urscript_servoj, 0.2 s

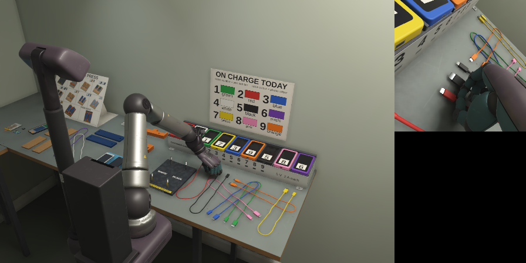R joints -31 46 -34 94 -19 48 105, 558 -55 821, 1 -1 -100, 7 -100 1, 0, tips 17 41 106, 19 52 107, 6 43 74, -10 40 66, -21 39 60. Torso joints 595. Base. Camera -628 -622 1802, 76 42 -49, 48 -88 0
servoj([-0.5394, 0.8026, -0.5877, 1.6429, -0.3329, 0.8319, 1.8324])
rq_move(255)
set_thumb([0.017, 0.041, 0.106])
set_index([0.019, 0.052, 0.107])
set_middle([0.006, 0.043, 0.074])
set_ring([-0.010, 0.040, 0.066])
set_little([-0.021, 0.039, 0.060])
set_torso([0.595])
set_base([0.000, 0.000, 0.0000])

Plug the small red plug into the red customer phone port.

servoj([-0.5306, 0.8087, -0.5780, 1.6420, -0.3254, 0.8252, 1.8250])
set_thumb([0.018, 0.041, 0.105])
set_index([0.020, 0.051, 0.107])
set_middle([0.006, 0.043, 0.072])
set_ring([-0.010, 0.040, 0.064])
set_little([-0.021, 0.039, 0.057])
set_base([0.000, 0.000, -0.0001])
